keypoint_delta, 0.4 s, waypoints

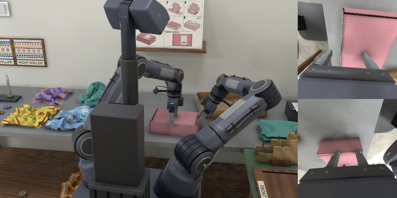R 241 721 1441, -47 88 11, -22 1 -98, 49. L 114 719 1441, 0 100 -2, 23 2 97, 92. Base. Camera 801, 0 39 92, 100 1 0

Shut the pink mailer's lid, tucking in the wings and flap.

R499494501504501502502501493 L496478509505502488506497497 B500500500
